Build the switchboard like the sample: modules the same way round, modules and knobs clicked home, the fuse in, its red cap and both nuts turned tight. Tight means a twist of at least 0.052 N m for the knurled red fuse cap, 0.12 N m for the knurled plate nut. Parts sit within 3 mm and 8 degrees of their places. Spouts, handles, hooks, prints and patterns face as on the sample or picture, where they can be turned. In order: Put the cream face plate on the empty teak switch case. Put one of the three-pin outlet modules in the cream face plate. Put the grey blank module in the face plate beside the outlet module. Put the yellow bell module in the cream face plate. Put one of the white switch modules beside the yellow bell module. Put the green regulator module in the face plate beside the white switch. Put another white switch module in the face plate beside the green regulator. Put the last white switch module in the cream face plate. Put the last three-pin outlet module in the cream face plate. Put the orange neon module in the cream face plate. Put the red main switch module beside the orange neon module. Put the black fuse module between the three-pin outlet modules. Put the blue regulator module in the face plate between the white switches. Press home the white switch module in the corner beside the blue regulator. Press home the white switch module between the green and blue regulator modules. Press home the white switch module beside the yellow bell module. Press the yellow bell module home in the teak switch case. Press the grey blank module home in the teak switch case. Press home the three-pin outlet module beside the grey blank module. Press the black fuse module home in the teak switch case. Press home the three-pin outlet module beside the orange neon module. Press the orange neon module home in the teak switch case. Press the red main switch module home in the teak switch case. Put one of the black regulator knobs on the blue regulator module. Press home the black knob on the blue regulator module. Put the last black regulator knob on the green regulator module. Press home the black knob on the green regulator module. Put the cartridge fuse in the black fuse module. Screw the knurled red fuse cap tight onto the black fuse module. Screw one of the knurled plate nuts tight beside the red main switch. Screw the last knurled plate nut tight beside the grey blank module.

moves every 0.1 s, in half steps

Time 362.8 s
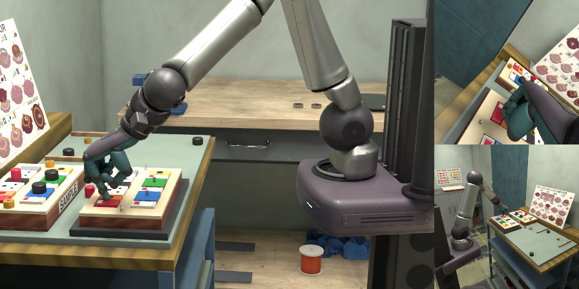C517 R448620558499600499400499508000t521544580i518544623m506544574r490540567l478539560e534519604

R511488499i498512504
R508486500i498512503
R503484500
R501484501i500499500
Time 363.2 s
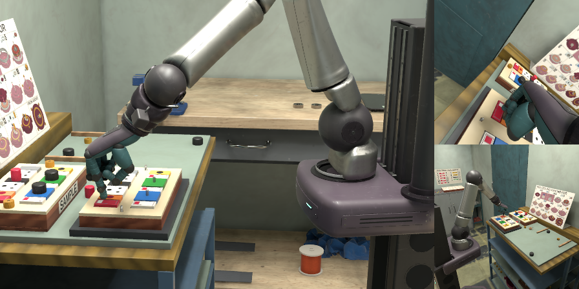C517 R449618558500600500400500508000t522545580i516553626m506544574r490540567l478539560e536519604

Ri501496499
Ri501496499
hold
Ri500498499
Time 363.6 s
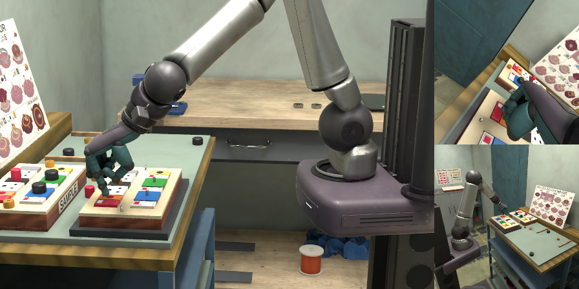C517 R449617558500600500400500508000t522545580i517549625m506544574r490540567l478539560e536518605

hold
hold
Rt499500502i499503501
Rt499498516i498517504
Rt496482538i497537504
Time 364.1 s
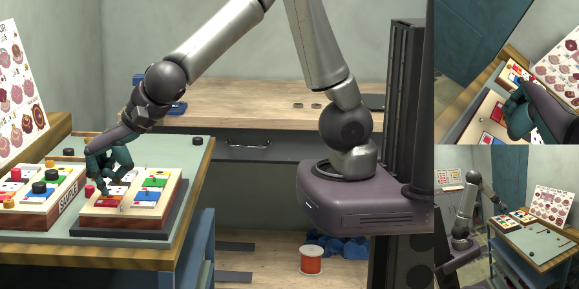C517 R449617558500600500400500508000t521545584i516553626m506544574r490540567l478539560e536518605

Rt495454541i499546500l501500500
Rt496449526i499540495
Rt498463507i501523495
Rt499482498i500513496
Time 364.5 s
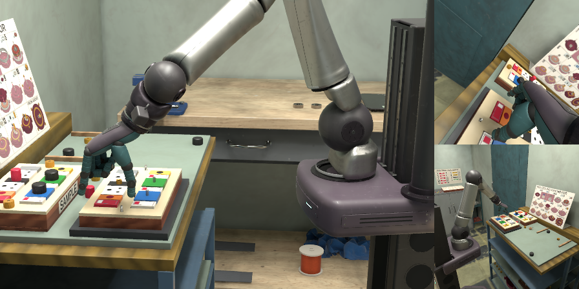C517 R449617558500600500400500508061t516496625i515599626m506544574r490540567l478539560e536518605

Rt499492498
hold
hold
R498488514
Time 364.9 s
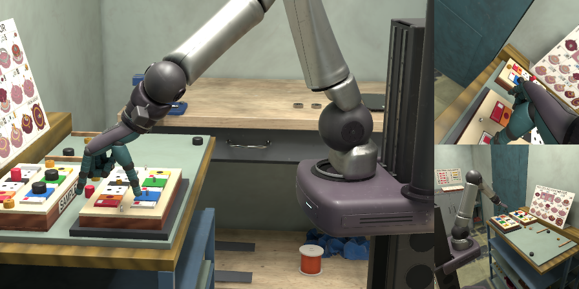C517 R449617558500600500400500508070t515488623i515601625m506544574r490540567l478539560e536518605

R493476529t500510501i500495500
R482462556t500517501i500489500
R471456579t500516501
R463464604t500514500
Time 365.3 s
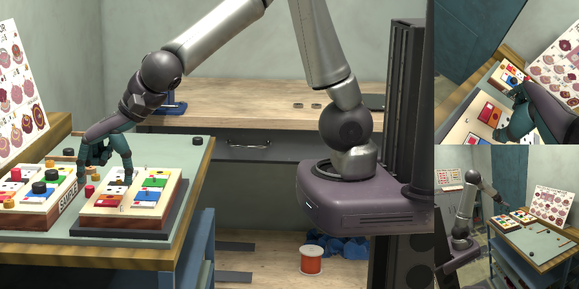C517 R446613565500600500400500509050t515503624i515590626m506544574r490540567l478539560e539517608

R459478617t500514500i500492499
R455492624t500514500i500488500
R454496626t500512500i500487500e490508547
R453498627i500488500e484512553
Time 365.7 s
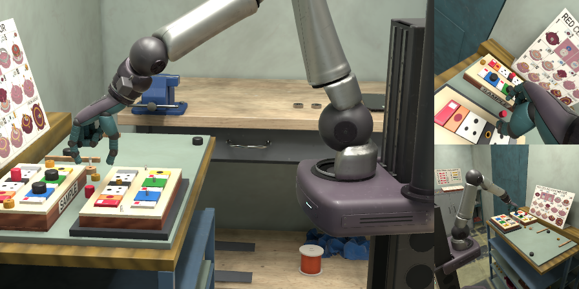C517 R438610585500600500400500508028t515518624i515579625m506544574r490540567l478539560e539517615

R455498627t500502500i500496500r500500499l501501499e482514556
R455498627i500497500l501500500e480518558
R455500627t500501500i500496500e478520561
R455500627t501508499i501489499m500500498r500500498l500500498e476526562
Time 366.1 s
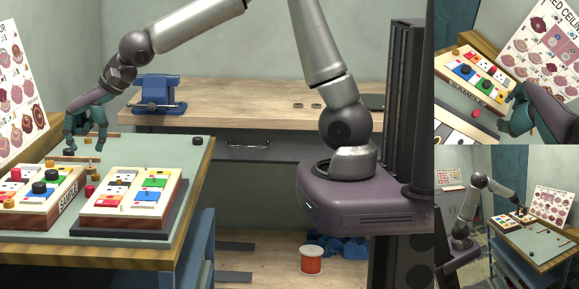C517 R430610607500600500400500508023t515521624i515573625m506544574r490540566l479539560e536520625

R455500627t500502500i500497500m501500500r500501500l500501500e475528566
R455500627t501509498i501492498m500500499r500501499l500501499e474534568
R454502626t499497501i499504501m500500501r500500501l500500501e472538569
R455510624e470546570
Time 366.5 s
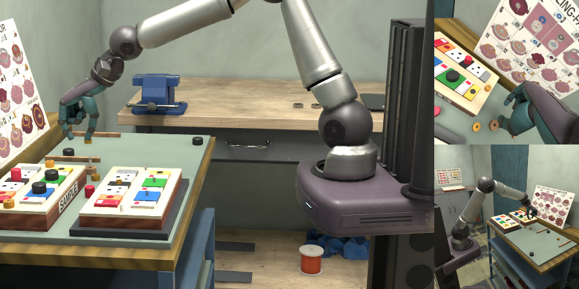C517 R422610628500600500400500508012t516527623i516566624m506543573r490541565l479540559e532525636

R457522623m500500501e467552570
R456538620i500502500e462560568
R459552614t500499500e459566566
R462558608e461568561
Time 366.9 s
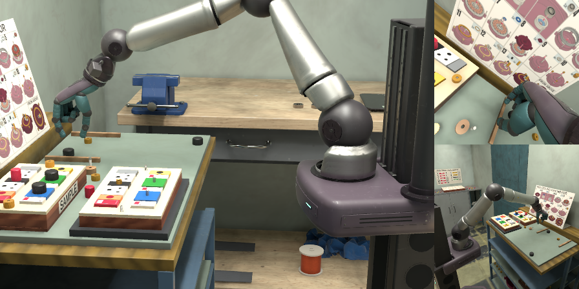C517 R414616649500600500400500508020t515522625i515571626m506543574r490540566l478539559e526535648

R465558598e463568556
R473546578e471556541
R481532553e480542528
R491516527e489524515
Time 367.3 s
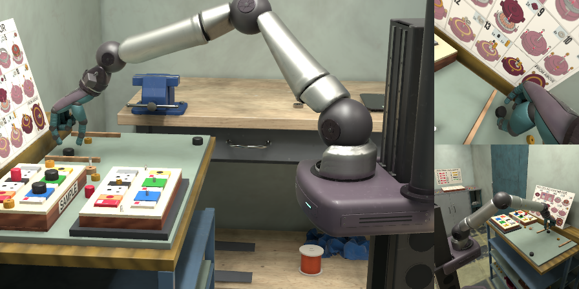C517 R409624663500600499400500508020t515522625i515571626m506543574r490540566l478539559e520545656

hold
hold
hold
hold
R501498499
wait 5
R501498496
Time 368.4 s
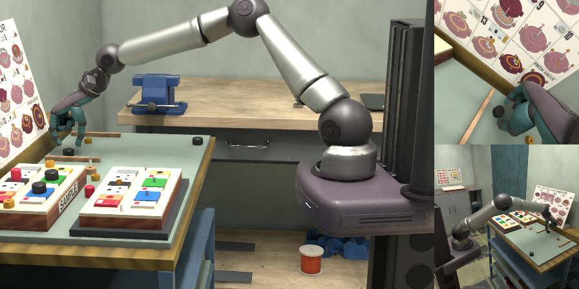C517 R408625665500600500400500508020t515522625i515571626m506543574r490540566l478539559e520547657

hold
hold
hold
hold
R501504499
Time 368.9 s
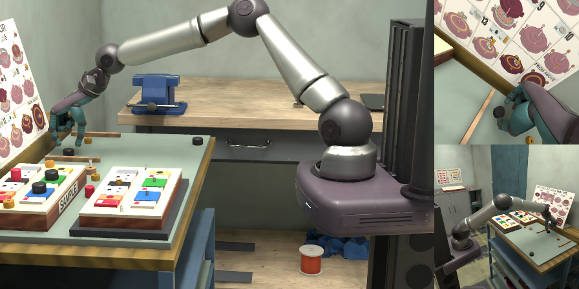C517 R408625664500600500400500508020t515522625i515571626m506543574r490540566l478539559e520546657

R501510499
R503520497
R503526497t500506500i499495500
R503522500
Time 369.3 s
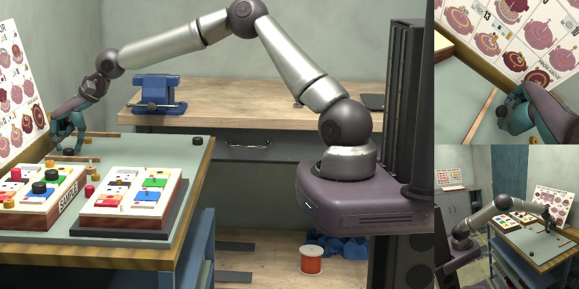C517 R408629664500600500400500508017t515525625i515569626m506543574r490540566l478539559e519547657

Rt500506500i500494500
Rt500505500i501494500
Rt501504499i501495499
R501500499t501509497i501490497m500500498r500500498l501500498
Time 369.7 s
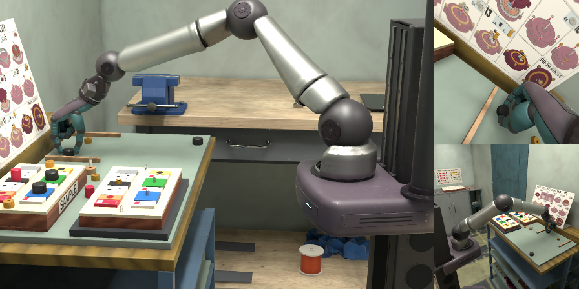C517 R408630664500600500400500508012t515528625i515566626m506543574r490540566l478539559e519548657

Rt501514495i502486495m500500497r500500497
Rt501515496i502486496m500500497l501500497
Rm500500497r500500497
R501492499t502515496m500500497r500500497l501500498
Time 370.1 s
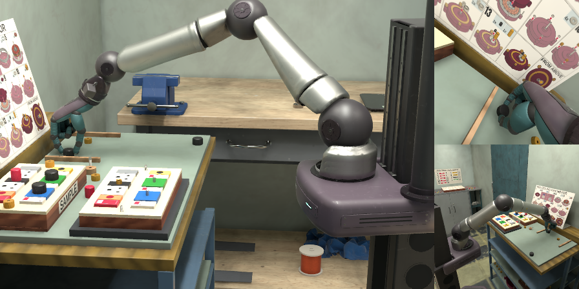C517 R408630664500600500400500508011t515528624i515565625m507544570r490540562l479539556e519548657

R501482499i502486496m500500497l501501498
R505462494m500500497r500500497l500500498
R509438487
R523420469m500500497r500501497l500500498
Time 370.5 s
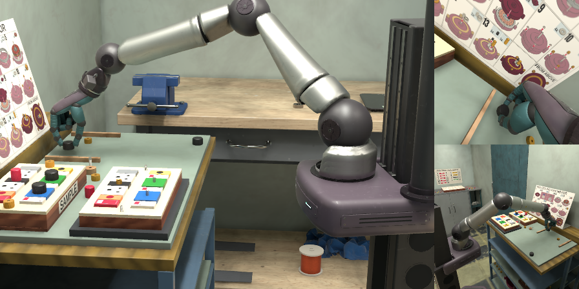C517 R409623663500600500400500508011t515529624i515565625m507544567r490540559l479539554e520546656

R534416444
R550428418m500500497r500501498l500501498
R560448401
R568470389e551432441
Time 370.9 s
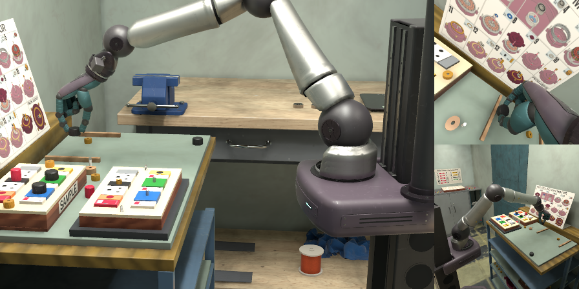C517 R417612650500600500400500508011t515529624i515565625m507544564r490541557l478540552e528534649

R571486386m500501499r500501499l500501499e549438439
R572496385e546444437
R571498383e543450431
R571500383r499502499e543454428
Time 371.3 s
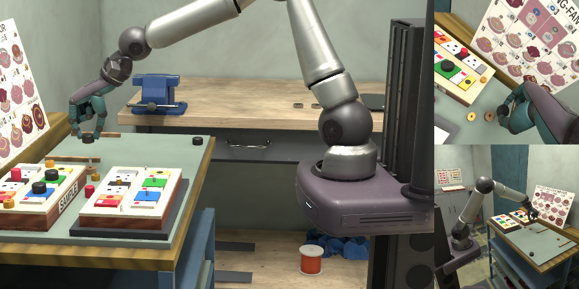C517 R428611630500600500400500509011t515529624i515565625m507545563r490542556l478541551e536524638

R572498385e543460428
R572498385e545464430
R572498385e545470433
R572500385
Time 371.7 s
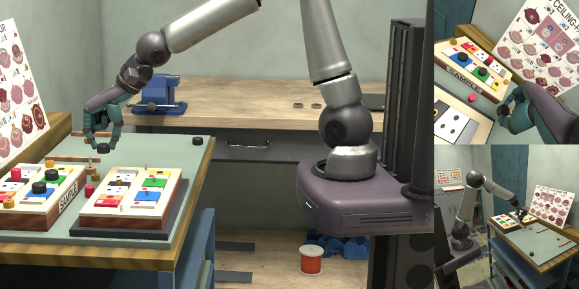C517 R440611610500600500400500509011t515529624i515565625m507545563r490543556l478541551e544517625

R571500383
R571498386
R571498386
R571498386
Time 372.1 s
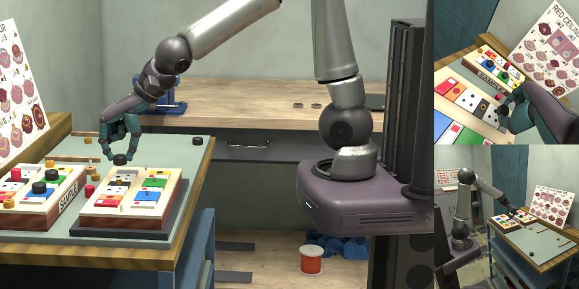C517 R452611590500600500400500509011t515529624i515565625m507545563r490543556l478541551e551514615

R572500385
R568500389
R564502396
R554506414
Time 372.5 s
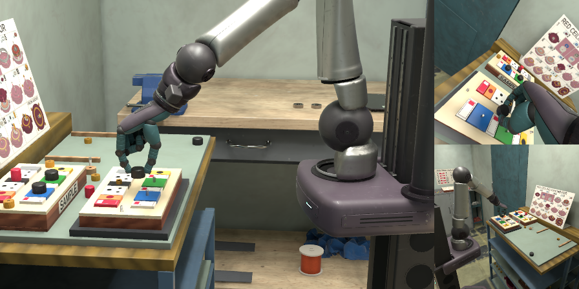C517 R463611571500600500400500509011t515529624i515565625m507545563r490543556l478541551e556513610

R541510437
R525510463
R513508482
hold
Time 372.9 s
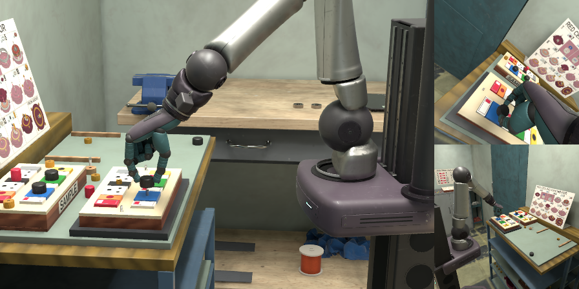C517 R468613564500600500400500509011t515529624i515565625m507545563r490543556l478541551e555513609

hold
hold
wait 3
Rt503514496
hold
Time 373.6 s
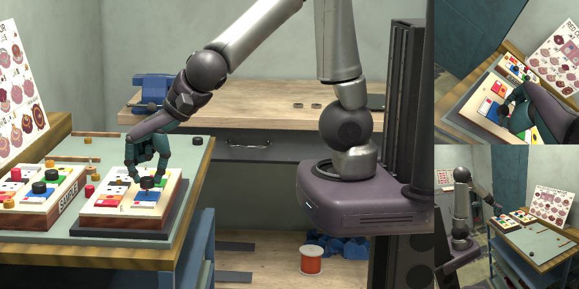C517 R468613564500600500400500508011t515529624i515565625m507545563r490543556l478541551e555513609

hold
hold
R502498504
hold
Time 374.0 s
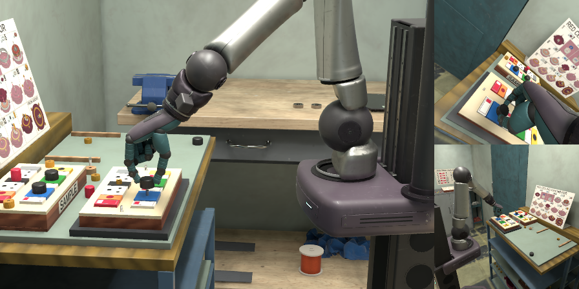C517 R468613564500600500400500508011t516529624i515565625m507545563r490543556l478541551e555513609

R500498506
hold
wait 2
R503500503
R504502501
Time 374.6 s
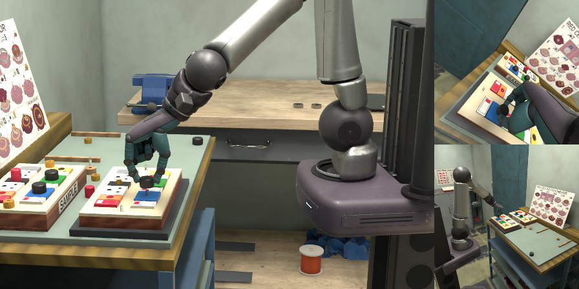C517 R467613564500600500400500508011t516529624i515565625m507545563r490543556l478541551e555513609

R504504501
R504504501
R503508503
R503510503
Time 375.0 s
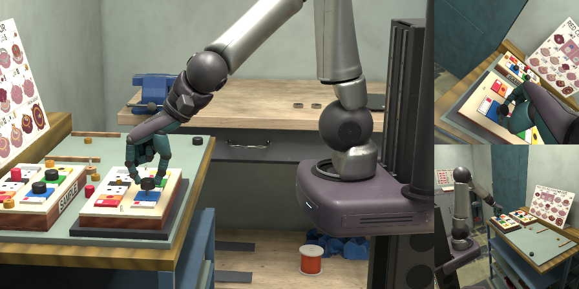C517 R468614564500600500400500508011t516529624i515565625m507545563r490543556l478541551e555513608

R501510501t500514496
R501508501
R501508501
R503510503
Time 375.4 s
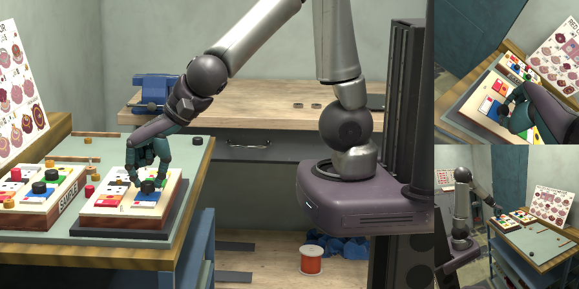C517 R468616564500600500400500509011t515529624i515566625m507545563r490543556l478541551e554513608

hold
hold
hold
hold
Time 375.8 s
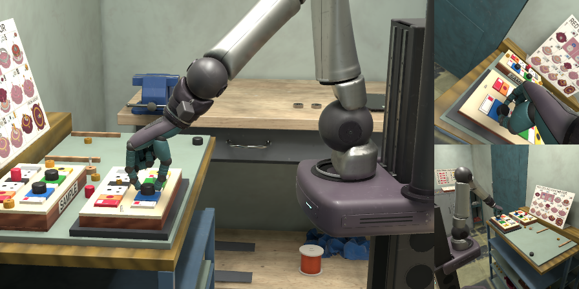C517 R468617564500600500400500508011t515529624i515566625m507545563r490543556l478541551e553513608

R503504503
R503508503t501510497i501489497
R501506501t500504499i500496499
R501500501t500499500i500501500
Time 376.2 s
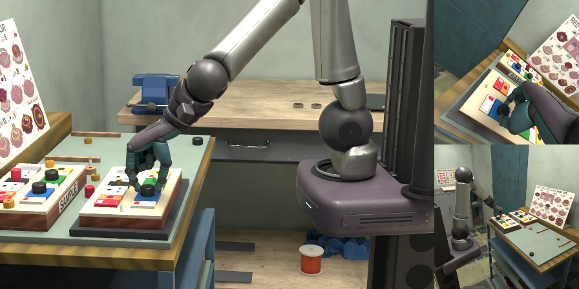C517 R468618564500600500400500508012t515528624i515567625m507545563r490543556l478541551e553513608

R503496503t500497500i501503500
R502494504t500495500i501505500
R500488503t500494500i500505500m500499505r500498504l500500503
R497480503i500503500m500498507r500499503l500499503
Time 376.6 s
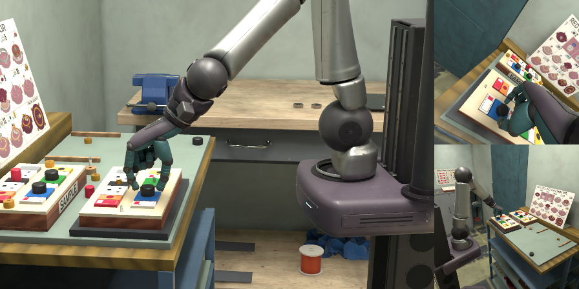C517 R468617565500600500400500508020t515523624i515572625m507544565r490542558l478541552e553513608

R486470504t500498500m500499509r500498507l501498506
R472466504r500499504l501499503
R465476506i500499500m500501504r500500504l500500503e481504509
R465492506500502500500r500500502l500500502
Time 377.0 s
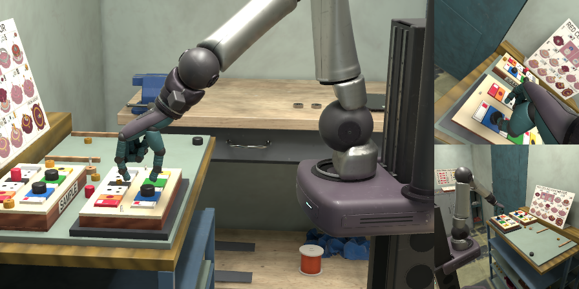C517 R463612565500600500400500509021t515522624i516572625m507544573r490541563l478540557e553513609

R476504505r500500502
R489510503r500500502
R499512501r500500502l501500501
R501516501
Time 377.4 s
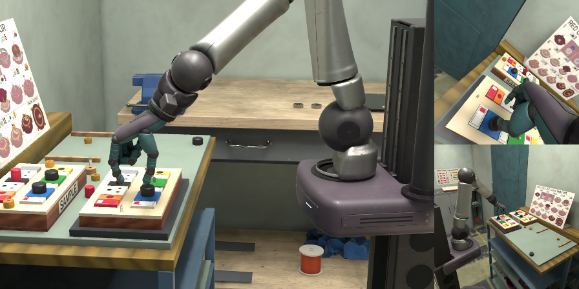C517 R461614565500600500400500509021t515522624i516572625m507544574r490541565l478539559e549514609

R501518501r500499501
R501522501
R503524503
R502528504t500500501
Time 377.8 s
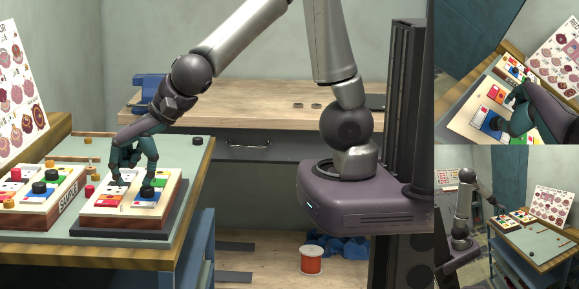C517 R461615565500600500400500509020t514522623i516572625m507544574r490540566l479540559e548514609

R502530504
R502532504
R503532506501500501500
hold
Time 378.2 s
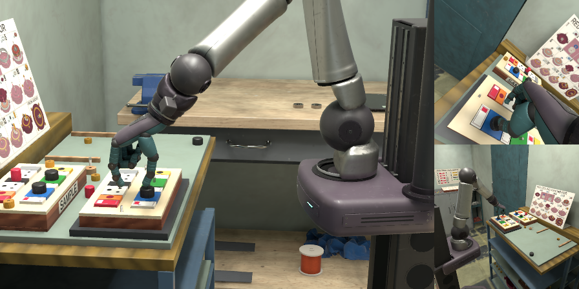C517 R461615565501600499400501509020t514523623i516572625m507544574r490540566l479540559e547515609

R502532507t502499502
Rt502498502
hold
Rt503498502
R502522507t503497502
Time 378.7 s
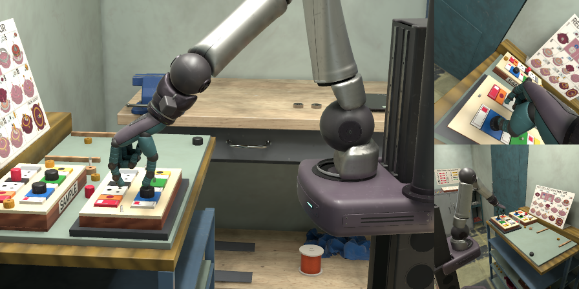C517 R461615565501600499400502509020t514523624i516572625m507544574r490540566l479540559e547515610

R502500507
R503486511
R505478521
R512476543
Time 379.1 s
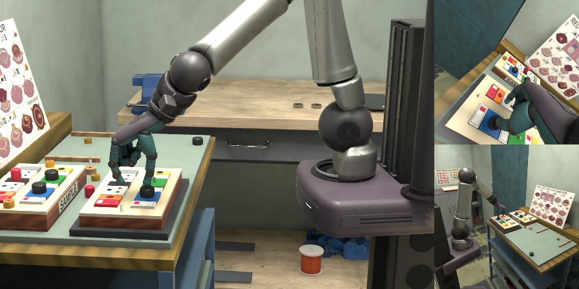C517 R461614566501600500400501509022t517521626i516572625m507544574r490540566l479540559e550514610

R518482573t499501499
R523490599
R527496619
R531498630
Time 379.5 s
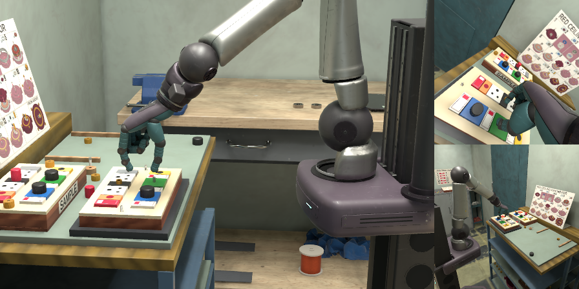C517 R464612581500600500400500509021t516522625i516572625m507544574r490540566l479540559e560512611

R529500634t499500500
R529498634
R529498634
R531498636
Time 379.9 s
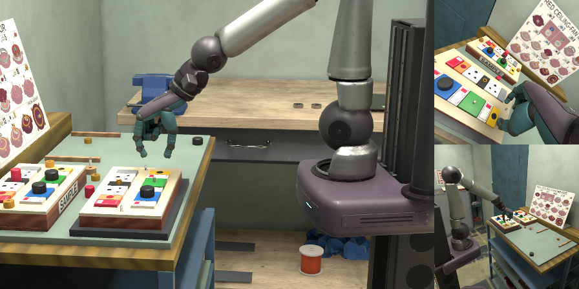C517 R469612603500600500400500509021t515522625i516572625m507544574r490540566l479540559e570511608

R529500634
R531500633
R531500633
R531498633
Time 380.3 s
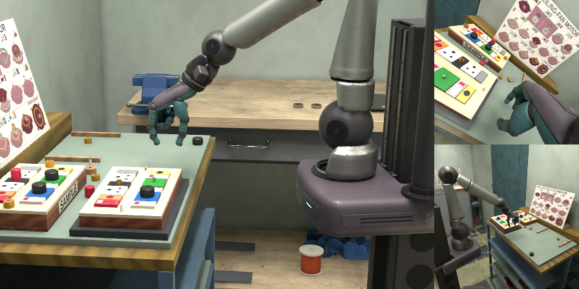C517 R474612626500600499400500510021t515522625i516572625m507544574r490540566l479540559e573511607

R529498634
R529500634
R531502633
R529504634
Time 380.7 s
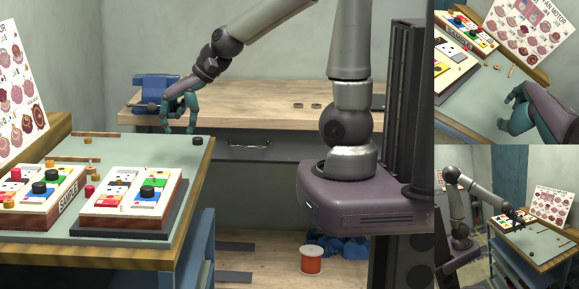C517 R479612649500600499400500509021t515522625i516572625m507544574r490540566l479540559e568511610

R531510633
R529520632e456508563
R530536627
R527548622
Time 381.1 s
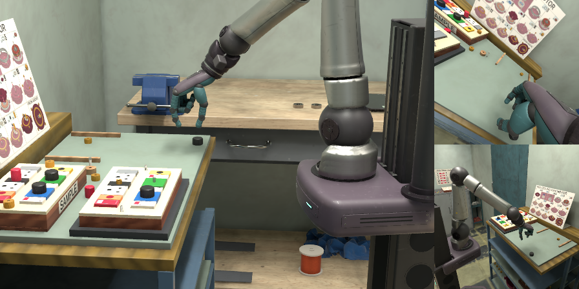C517 R484615671500600500400500509021t515522625i516572625m507544574r490540566l479540559e561513620

R527556613
R522552595
R518540573
R511526545
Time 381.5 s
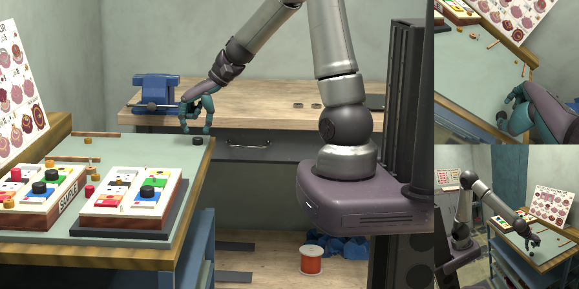C517 R488624689500600500400500509021t515522625i516572625m507544574r490540566l479540559e554517633

hold
R503504506
hold
hold
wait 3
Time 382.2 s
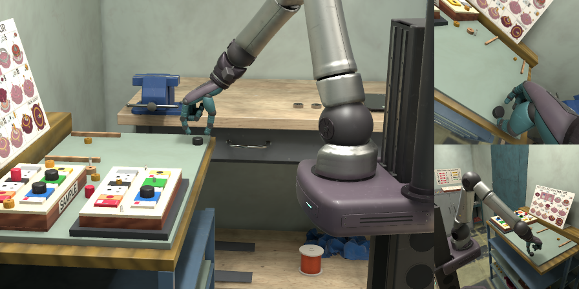C517 R488625691500600500400500509021t515522625i516572625m507544574r490540566l479540559e553518636

hold
hold
hold
hold
R501500496
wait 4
R501504499
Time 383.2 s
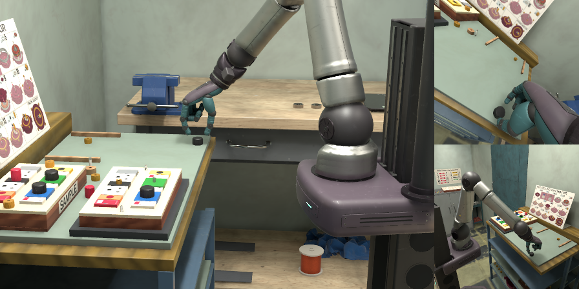C517 R488625691500600500400500509021t515522625i516572625m507544574r490540566l479540559e553517636

R503512500
R503522500
R503526500t500506500i499495500
R500522500
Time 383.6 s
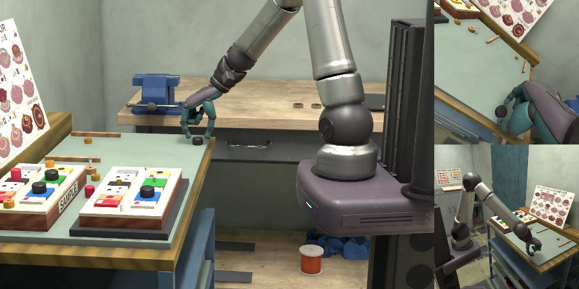C517 R488628691500600500400500509019t515523625i515571626m507544574r490540566l479540559e553518637

Rt500506500i500495500
R500504500t500506500i501494500m499500501
Rt500501500i500498500
Rt501506498i501493498m500500499r500500499
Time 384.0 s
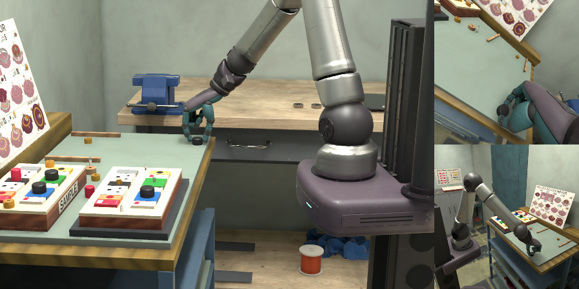C517 R488630691500600500400500509012t515528625i515566626m506544574r490540566l479540559e552519638

Rt501512496i501488496m500500497r500500497l500500498
Rt501515495i502485495
R501500499i502487496m500500497r500500497l501500497
R500494492t501515496i502487496m500500497r500500497
R498482479m500500497l501501498
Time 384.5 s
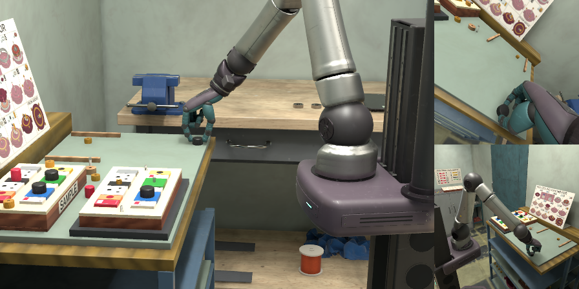C517 R488630691500600500400500509011t515529624i515565625m506544570r490540562l479540556e552519638

R494462456m500500497r500500497l500500498
R489438428
R485424406m500500497r500501497l500500498
R483420390
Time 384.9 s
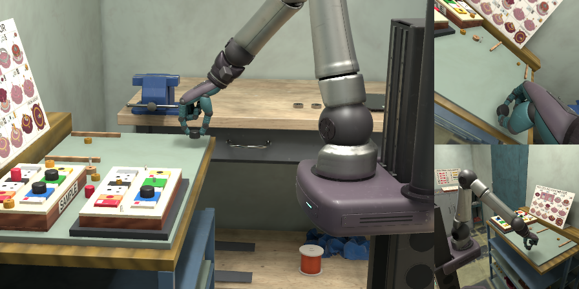C517 R486621681500600500400500509011t515528624i515565625m506544567r490540559l479540554e557515628

R481432381m500500497r500501498l500501498
R479450371
R478468364m500501498r500501498
R477484361
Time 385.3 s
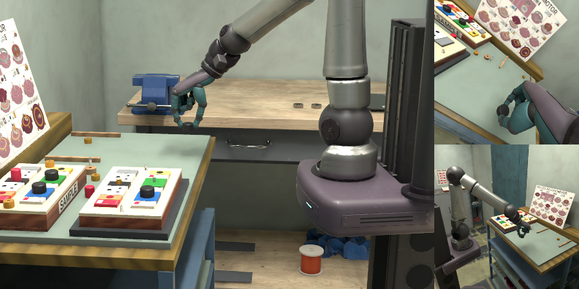C517 R483612659500600500400500509011t515529624i515565625m506544564r490541557l478541552e566512612

R477494361m500501499r500501499l500501499
R477498361
R476500362r499502499
R476500362
